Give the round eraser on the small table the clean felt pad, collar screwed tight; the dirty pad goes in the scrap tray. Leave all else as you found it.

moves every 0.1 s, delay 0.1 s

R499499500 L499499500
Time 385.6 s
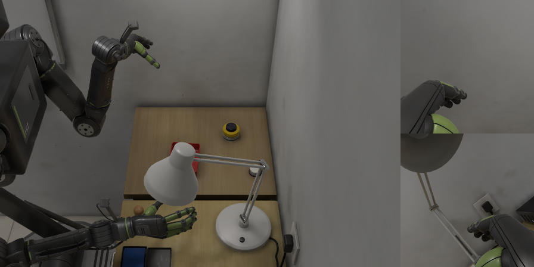C546 R482783458569508572571471436096t515488623i521606624m504606625r487607622l472604602e360786417 L461739575568570521528502404096t515512623i521394624m504394625r487393622l472396602e409778538

B501496494
B504486479
B506474461
L501498494 B508466449
B508465447
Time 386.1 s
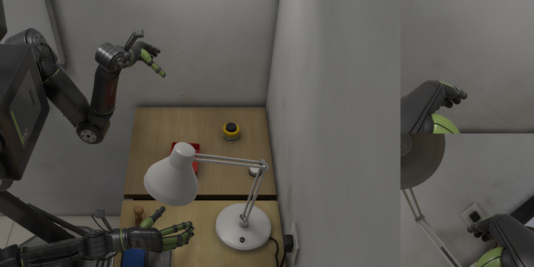C546 R481783441575508566565471430096t515488623i521606624m504606625r487607622l472604602e357786412 L469740560570570515520501402096t515512623i521394624m504394625r487393622l472396602e413778529

B507470456
B505481472
hold
hold
hold
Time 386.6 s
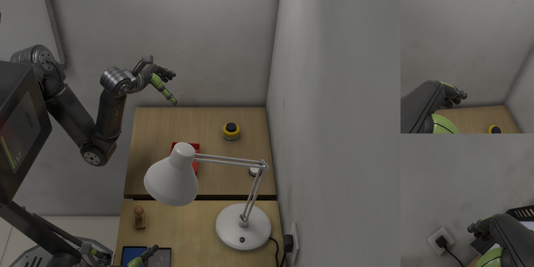C546 R476783415581508557557471423096t515488623i521606624m504606625r487607622l472604602e349786400 L479739534571570508509502400096t515512623i521394624m504394625r487393622l472396602e420778509

hold
hold
hold
hold
hold
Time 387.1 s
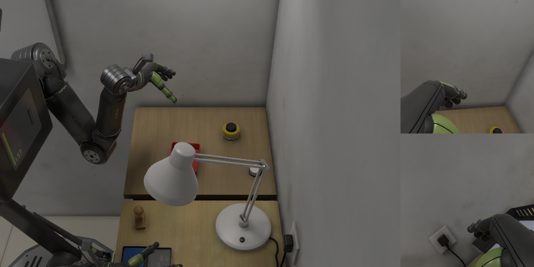C546 R477783416581508557557471423096t515488623i521606624m504606625r487607622l472604602e349786400 L479739535571570508509502400096t515512623i521394624m504394625r487393622l472396602e420778509

hold
hold
Li501500500r500505501
Lm501500500r500528499l501515506
Li502500500m502500500r501560477l505546502
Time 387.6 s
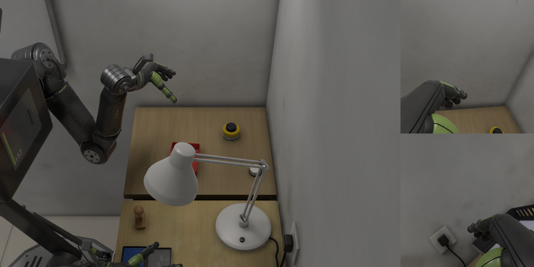C546 R477783416581508557557471423096t515488623i521606624m504606625r487607622l472604602e349786400 L479739536571570508509502400096t515512623i522394624m504394625r487396622l472396602e420778509

Lr502559452l507563478
Lr505534447l506547454
Lr503508468l504519457
Lr500500489l500500479
Lr500500497l500499493
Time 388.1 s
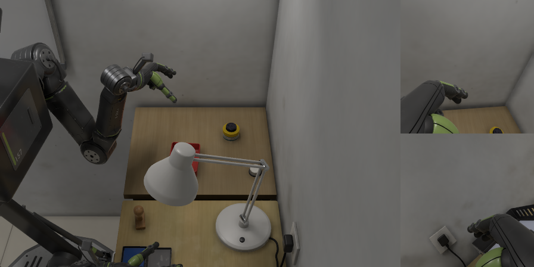C546 R477783416581508557557471423096t515488623i521606624m504606625r487607622l472604602e349786400 L479739536571570508509502400096t515512623i523394624m506394625r491460568l478462564e420778509

hold
Ri501500500r500495501 Ll501500498
Rm501500500r500472499l501485506
Ri502500500m502500500r501440477l505454502
Rr502441452l507437478
Rr505466447l506453454
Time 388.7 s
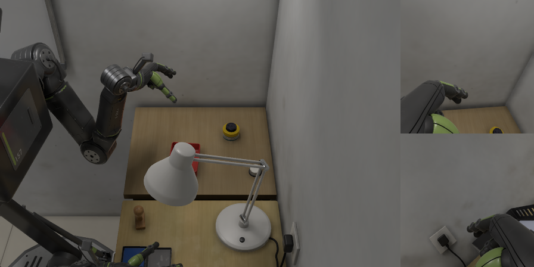C546 R477783416581508557557471423096t515488623i523605624m505606625r485559611l473572609e349786400 L479739536571570508509502400096t515512623i523394624m506394625r490460566l479461560e420778509

Rr503492468l504481457
Rr500500492l500500479
Rr500500498l500501493
R501498501495500499500t500509501i501488501m500491500r499500498 L502499504500496498500t500491501i501513501m500509500e501501505
R504495502483501496500t500512501i501485501m500488500l501500498 L509498513501485492500t500488501i501515501m500512500e503501516
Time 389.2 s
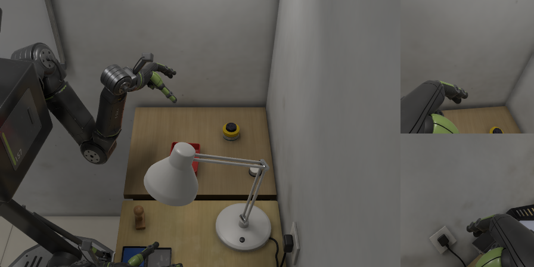C546 R477783416581509557557470423096t515488623i523605624m506606625r490540568l478539561e349786400 L479739536571570508510501401096t515512623i523395624m506394625r490460566l479461560e420778509

R507493503472502493500t500513501i500488500m500488500 L515498520501476486500t500487501i500512500m500512500e504501518
R508492504468503492500t500505500m500495500 L517497524502473483500t500495500m500505500e505499511
R508492504468503491500t500504500m500495500 L516496527504471480500t500496500m500505500e506498508
R507491504467503491500t500506500i500497500m500498500r500501499 L514494530508469476500t500495500i500502500m500502500r500500499e506498511
R507491505467503490500t500502500i500500501m500498500 L511492531513469473500t500498500i500500501m501502500r499500500e507498515
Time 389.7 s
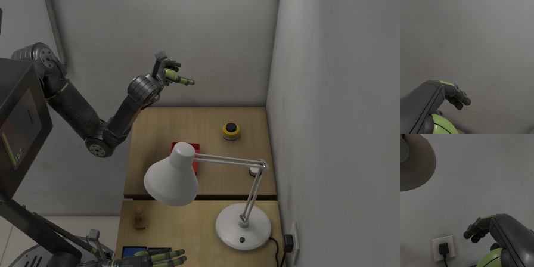C546 R481780417586526544547428449074t515502624i523590625m506592625r490540567l479539560e354785396 L488737549576546547554496416074t515498624i523410625m506408625r490460566l479461560e423778516

R507492506467503490500m501499500 L507491531517471471500i500499500e506498520
R506492505467503490500i500501500 L503491529521474469500i500499500m500501500e505497524
R506491506467503489500m500499500 L499490525525479470500e503497528
R506492506467503488500 L496490521530483472500e502497531
R505493506468503488500 L494491517534487474500e500498524
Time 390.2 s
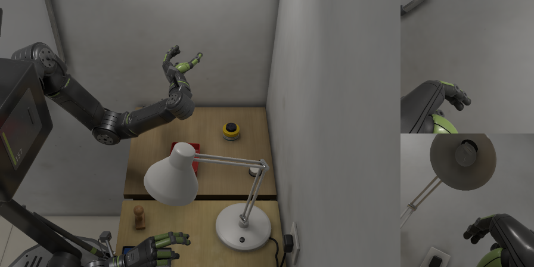C546 R486776419594529519529404503072t515504624i524590625m506591625r490541566l479539560e360784391 L490730567550481584583482447072t515497624i524410625m506409625r490460566l479461560e426776527

R504493506469503488500 L492493511537491477500e496501512
R504493506469503487500 L490496504540495482500e493504506
R505493506468503486500 L489500495542498489500e489506507
R504494508468504486500 L488506484543498499500e484507512
R504495508469504486500 L487511476540494509500e478508519
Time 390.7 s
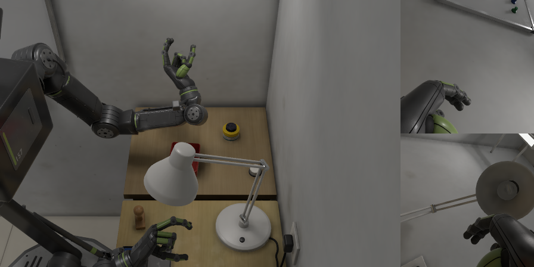C546 R489772422599511499510419558072t515503624i524590625m506590625r490541566l479539560e366782386 L484726568525416548584494446072t515497624i524410625m506409625r490460566l479461560e423777536

R503496508470503485500 L486514470534485517500e470510521
R503496508470503485500 L487513468526476521500e466511518
R503497508469503484500 L489508472518469522500
R503497509469503484500 L494501479512464522500
R502498509470502483500 L500496488509462521500
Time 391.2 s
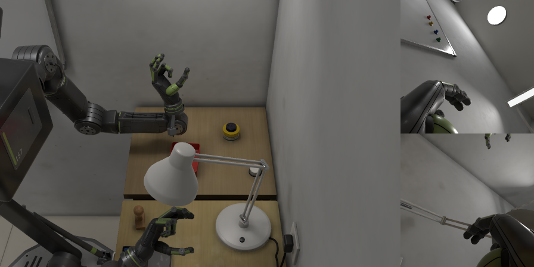C546 R491769426598480494499466594072t515503624i524590625m506590625r490541566l479539560e372780383 L479732552549414517587548491072t515497624i524410625m506409625r490460566l479461560e407783545

R502499510471502483500 L506493497507462522500
R502500510471502482500 L514492505506463524500
R501501512471502482500 L522494512506466527500e481502499
R500501512472502481500 L532500519506471531500e486501502
R500502513472501480500 L539506523504478534500e493501499
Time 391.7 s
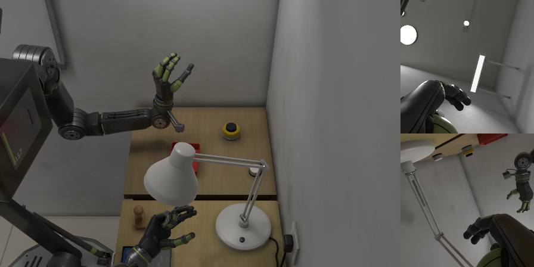C546 R492768433586449510502523597072t515503624i524590625m506590625r490541566l479539560e378778382 L488731555564438546541578548072t515497624i524410625m506410625r490460566l479461560e393786542

R499503514472500480500 L542514524501485535500
R498503514473500479500 L542521522498492535500
R498504515474500477500 L539527519494499534500
R497505516475499476500 L536532515490503533500
R495505517476499475500 L533537511487506532500
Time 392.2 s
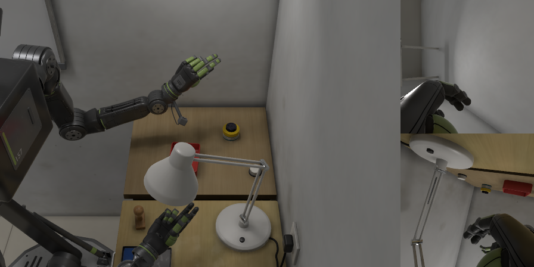C546 R491770443561432542522564573072t515503624i524590625m506590625r490541566l479539560e382778383 L511745568580487558477584550072t515497624i524410625m506410625r490460566l479461560e393786542

R494504519478499474500 L529541507484508532500
R492504520480499472500 L524545504480509533500
R491503521482499471500 L518546500477509534500
R489501523485499469500 L510545495474509535500
R487498523488501467500 L502540492474507533500
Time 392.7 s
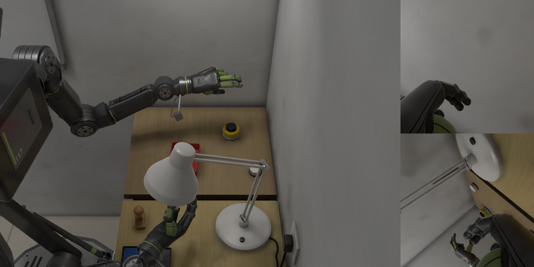C546 R487773455524433570557568546072t515503624i524590625m506590625r490541566l479539560e386780391 L525772569574555537434569530072t515497624i524410625m506410625r490460566l479461560e401784544

R486496522493504467500 L495532492476505530500
R486493519497505469500 L491525492478503527500
R488491515500506474500 L488520492480502524500
R491493509502506481500 L489515493484502520500
R495496504501503490500 L493507496492501511500
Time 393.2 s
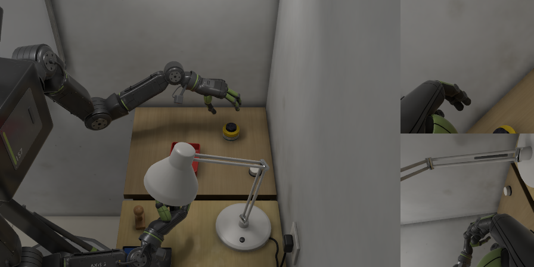C546 R479771466494435576589532534072t515503624i524590625m506590625r490541566l479539560e385784408 L520789563536593500408536513072t515497624i524410625m506410625r490460566l479461560e412780548

R498498500500501497500
hold
hold
hold
R499499500
R498498500 L499498499
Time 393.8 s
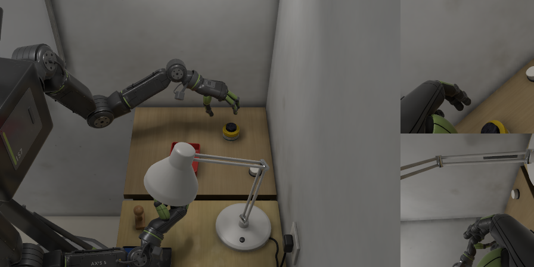C546 R479770466492435576591527532072t515503624i524590625m506590625r490541566l479539560e385785411 L519790562531595496406531512072t515497624i524410625m506410625r490460566l479461560e414778549

R498498499
hold
L499498499
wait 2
L506507499501500506500
L514518499502500514500
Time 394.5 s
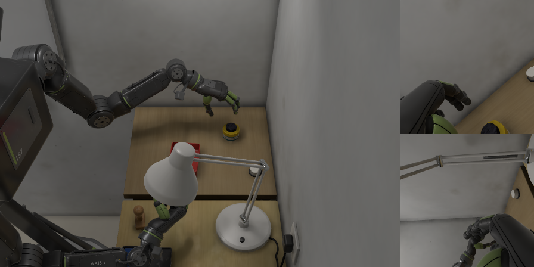C546 R478770466492435576591527532072t515503624i524590625m506590625r490541566l479539560e385785411 L519791562530595496405530512072t515497624i524410625m506410625r490460566l479461560e414778549

L519528500503500518500
L519535500503500519500
L513533500502499514500
L504526499501499506500t500496500i500503500m500504500
L499516499501500501500t500488500i500512500m500512500
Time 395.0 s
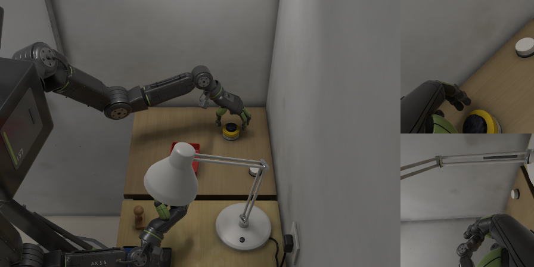C546 R479770466492435576591527532072t515503624i524590625m506590625r490541566l479539560e385785411 L527808562500600499401500513072t515497624i524410625m506410625r490460566l479461560e430769549

Lt500488500i500512500m500512500
L499499499t500495500i500506500m500507500
Lt500492499i500502500m500502499r500500499l500500499
Lt502474496i499510499m500509497r500500497l500500497
Lt503459489i498518497m500517495l501500497
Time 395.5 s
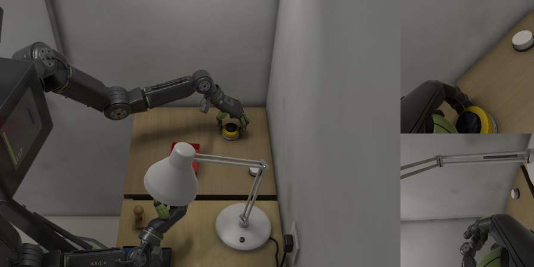C546 R478770466492435576591527532072t515503624i524590625m506590625r490541566l479539560e385785411 L526811562500600500401500513055t515488624i524418626m506419625r490460566l479461559e430769549

Lt504458487i498521496m500520494r500500497
Lt504457486i498525495m500523493r500500497l501499497
Lt503458487m500523494
Lt503461489i498523496m499521495r500500497
Lt502465491i498519497m499518496r500499497l500500498
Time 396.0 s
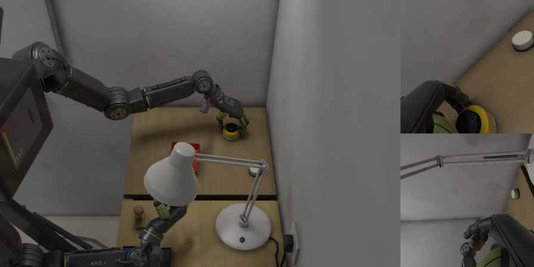C546 R478770466492435576591527532072t515503624i524590625m506590625r490541566l479539560e385785411 L526811562500600500401500513052t515486624i524419625m506420625r490460561l479460555e430769549

Lt502470493i498516498m500515497l500500498
L499497499t501476495i499513498m500512497r500499497l500499498
L499486499t501480497i499511499m500510498l500499498
L497471497499501499500t501481497r500499498
L490461487496506497500t501479497i499512499m500511498r500499499l500499499
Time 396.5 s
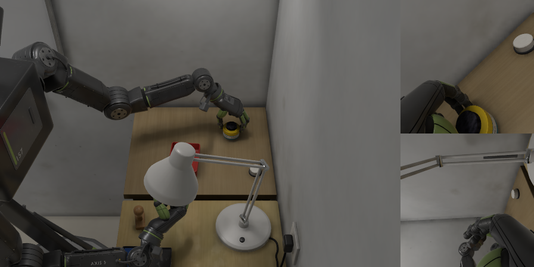C546 R478770466492435576591527532072t515503624i524590625m506590625r490541566l479539560e385785411 L526807561501600500401501513053t515487624i524419625m506420625r490459557l478459552e430769549

L481459475494511494500t501474495i499514498m500513497r500498499
L475463465492516492500t502468493i499517498m500515496
L471470459489519491500t502465491i499518497m500516495
L470473457488520490500
L470474457488520490500m500516496
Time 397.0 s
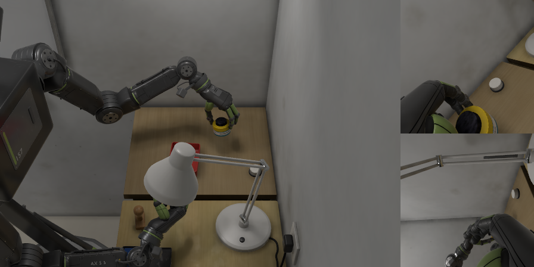C546 R478770466492435576591527532072t515503624i524590625m506590625r490541566l479539560e385785411 L515788545513598484409518537052t515487624i524420625m506420625r490457556l478458551e422774549

L470474457489520490500
L471474457489520490500t503468493i498516498m500515497e489510487
L471474457488521490500t503470494i498515498m500514497e492509484
L470474457488521489500t502472494i498514498m500513497
L471473457488520489500t502474495m500512497
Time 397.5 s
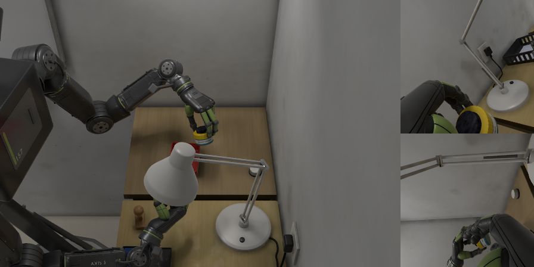C546 R478770466492435576591527532072t515503624i524590625m506590625r490541566l479539560e385785411 L500774521521588458434544561052t515487624i524419626m506420625r490457556l478458551e414780544

L471474457488520490500t502475495i498513498
L471474457489521490500e496503494
L472474457489521489500e497502495
L472475457489520490500t502473495i499514498m500513497e497501498
L473478457489519490500t502471494i499515498e498500500
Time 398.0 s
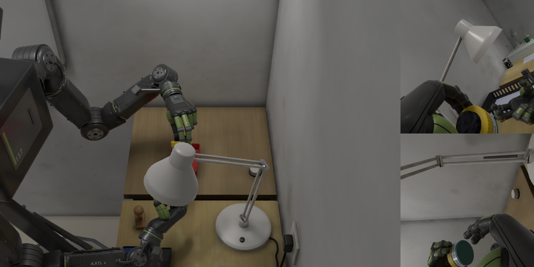C546 R478770466492435576591527532072t515503624i524590625m506590625r490541566l479539560e385785411 L484759498517573434471568567053t516487624i524419625m506420625r490457556l478458551e411782539

L481490463492514493500m500514497e497501502
L491502470495507497500e497502496
L497505482498503499500
L499502493
hold
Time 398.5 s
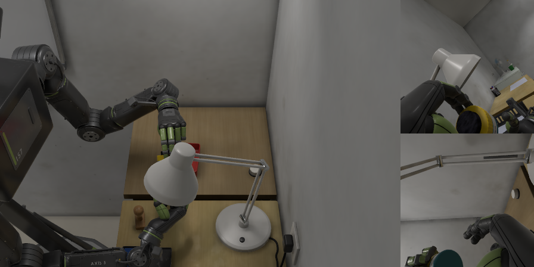C546 R478770466492435576591527532072t515503624i524590625m506590625r490541566l479539560e385785411 L477757482510565425489576564052t516487624i524419625m506420625r490457556l478458551e410783537

hold
R496489509
R494480519499501501500
R494479522
R496483518
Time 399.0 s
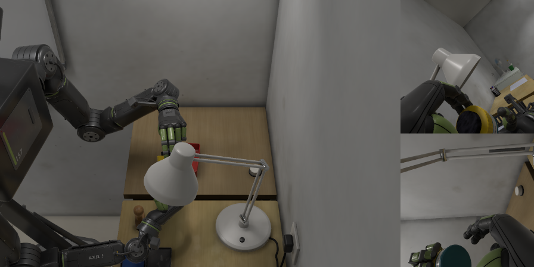C546 R477765472493436577591528531072t515503624i524590625m506590625r490541566l479539560e384785412 L477757482510565425489576564052t516487624i524419625m506420625r490457556l478458551e410783537

R498490510
R499496503
hold
Rt500506500i500494500m500494500
Rt500512500i500488500m500488500
Rt500512500i500488500m500488500
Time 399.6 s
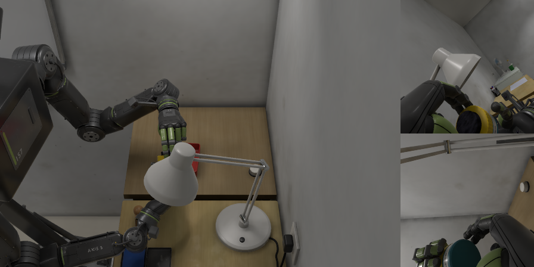C546 R477761476494436577591528531069t515504624i524589625m506589625r490541566l479539560e383785413 L477757482510565425489576564052t516487624i524419625m506420625r490457556l478458551e410783537

Rt500503500i500499500m500498500
Rt501517498i499493499m500494498r500500498l500500498
Rt502533493i499484498m500486496r500500497
Rt504543487i498478496m500480494l501500497
Rt504541487r500500497
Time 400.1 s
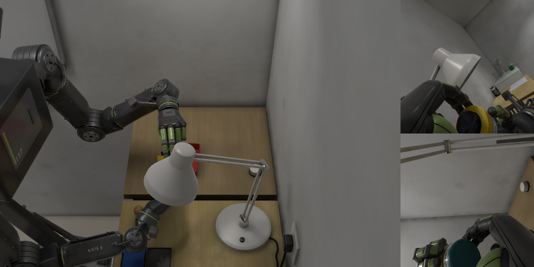C546 R477761476493436577591528531051t515514624i524581625m506580625r490540564l479539558e383785413 L477757482510565425489576564052t515487624i524419625m506420625r490457556l478458551e410783537

Rt504542487i498476495m499479494r500500497l501501498
Rt504538489i498478496m499480495l501500498
Rt503533491i499481497m500483496r500500497l500500498
Rt502527494i499485498m500487497l500500498 L498499500500499501500
Rt502521496i499488499m500490498r500501497l500500498 L498499500499495505500e493501507
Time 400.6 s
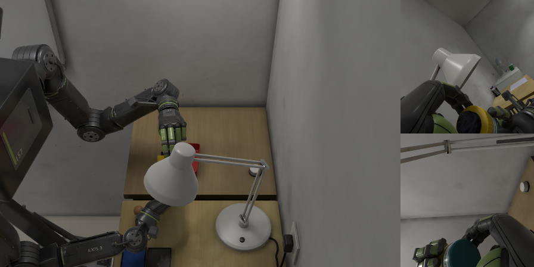C546 R477761476494436577591528531050t515514625i524580625m506579625r490540560l479540555e383785413 L477757482510565425489576564052t515487624i524419625m506420625r490457556l478458551e410783537

Rt501518497i499490499m500492498r500501497l500501498 L499498500498490511500e488501513
Rt500516498i499491499m500493499l500501498 L498498500498488514500t503472495m499514497
Ri499489499m500492499r500501498 L498498500499488514500
Rt497523496i499486498m500490498l500501499 L499499500499488514500t507473495
Rt496528494i500484498m501488497r500502499 L500499500498488514500
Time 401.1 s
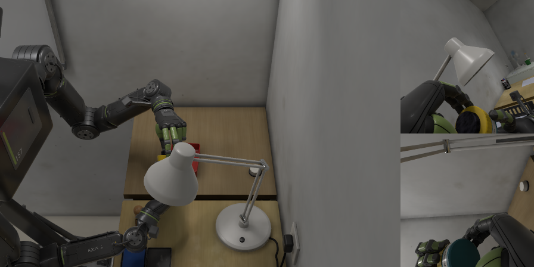C546 R477761476494436577591528531051t519514625i523581626m505579625r490541557l478541552e383785413 L477757482510565425468574559052t511486624i525419625m506419626r490457556l478458551e404784541

Rt495529493i500483497 L499498500498488514500t510474495i497513498m500513496
Rt494528493 L499498500499488514500t511474495
Rt493528494 L499498500499487514500
Rt493527494i499484498 L499498500498488513500t511474495i496514498m500513497e494501503
R499499499 L498498500499493509500t508472494
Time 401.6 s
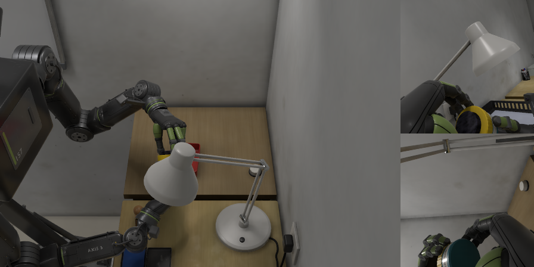C546 R477761476493436577590529532050t518514625i524580625m506579625r490543556l478542551e383785413 L477757482509566426435560546052t514487624i525420625m506420625r490457556l478458551e400786539

Rt497525495i498487498m500489497 Lt505470494i497515498
Rt500523496i498489499m500490498 Lt502470493
Rt501522497i498490499
Rt501520497m500491498 L498497499499498501500
L498497499499491510500
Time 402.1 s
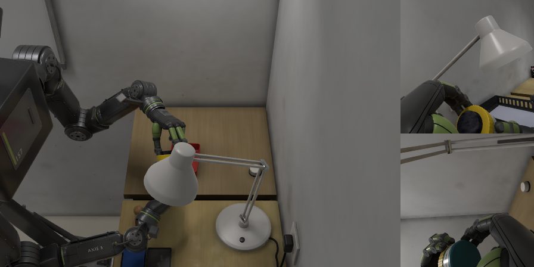C546 R477761475493436576591528531050t513513625i525579626m506579626r490543556l478542551e384785413 L477757483508567426428555542052t518487624i523419625m505421625r490457556l478458551e399785541

Ri498491499 L498498499498483520500t501471494e499500502
Rt501522496i498490498 L498497499497476528500
Rt501524495i498489498m500490497 L499497500496472534500e514500481
Rt501525495i498488498m500489497 L499497499496473532500e522496490
Rt500527494i498486498m500488497 L499497499497478525500t503479497i499511499m501509498e525492507
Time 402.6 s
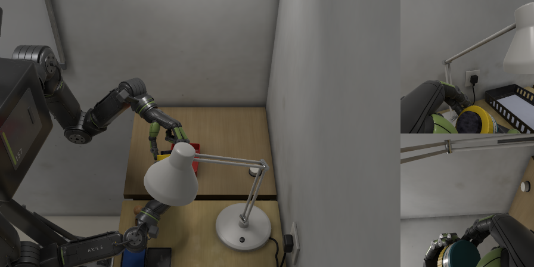C546 R477761476493436576591528531050t515514624i524579625m506579625r490543556l478542551e383785413 L477757482506567426403520511052t515487624i523419625m505421625r490457556l478458551e401786536

Rt500528494 L499497501499487514500t501493500i500504500m500503500
L499497502t500501500i500499500m500499500e508496505
Lt501503500i499497500m500497500
Lt501504500i499495500m500495500
Rt501526495 Lt501510500i500489500m501489500r500500503l501502502
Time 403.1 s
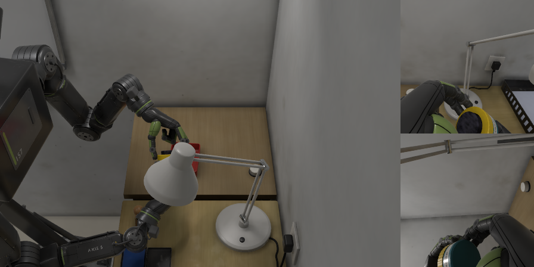C546 R477761476494436576591528531050t515514624i524579625m506579625r490543556l478542551e383785413 L477757483506567426401496489057t514490624i524418626m505419626r490457556l478458551e407784539

Lt500508500i500494500m501492500r500501504l500501503
Rt502524495i498487498m501488497 Lt500504500r500502507l501502505
Lm501500500r500501504l500501503
Lt500498500r500500504l501502503
Lr500500502l501501503
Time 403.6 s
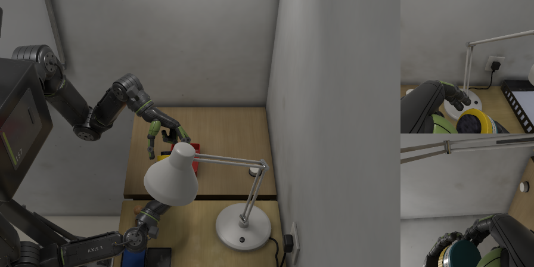C546 R477761475494436577591528531050t514514624i524579625m506579625r490543556l478542551e383786413 L477757483505567426401496489073t515498625i523410626m506410626r490459562l479460556e408784539

Rt503524495m500489497 L498499499r500500502
Lr500500502
Ll500500501
Lr500501501
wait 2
R499499499499494508500t503524496 L498501499499509489500
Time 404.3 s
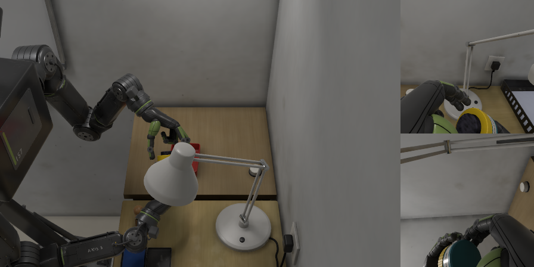C546 R477761475494436577591528531050t514514624i524579625m506579625r490543556l478542551e383785413 L477757483505567426401496489071t515496625i523410626m506410626r490460566l479461559e407784539

R499499499499487516500 L497503498499518478500
R500498499498482520500 L497503498501525470500e473498531
R500499499497479523500 L498501498503530466500
R500500498497479524500 L499501500503529466500e498481549
R500499499498480522500t503526495 L499502501502527469500e508473552
